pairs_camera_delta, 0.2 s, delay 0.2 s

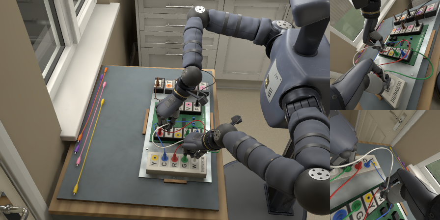R 12 66 1186, 0 70 71, -86 36 -35, 0, tips 14 37 124, 24 50 125, 6 48 124, -10 40 61, -21 40 55. L 107 156 1102, 0 70 71, 77 46 -45, 0, tips 15 -37 124, 23 -45 124, 6 -53 126, -9 -40 59, -21 -39 54. Base. Camera 977, 1 -70 -71

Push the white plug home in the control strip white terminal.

R: position x=+0 y=+2 z=+2 grip=+1 thumb thumb_x=+2 thumb_y=+13 thumb_z=-4 index index_x=-2 index_y=-8 index_z=-3 middle middle_x=+0 middle_y=-4 middle_z=-2 ring ring_x=+0 ring_y=+1 ring_z=-3 little little_x=+0 little_y=+1 little_z=-3 | L: position x=+0 y=+2 z=+1 rotation rx=+0.0 ry=+0.0 rz=-0.1 thumb thumb_x=+1 thumb_y=-8 thumb_z=-2 index index_x=-1 index_y=+2 index_z=-1 middle middle_x=+0 middle_y=+6 middle_z=-3 ring ring_x=-1 ring_y=-1 ring_z=-2 little little_x=+0 little_y=-1 little_z=-2 | base forward=+0 left=+0 turn_left=+0.0
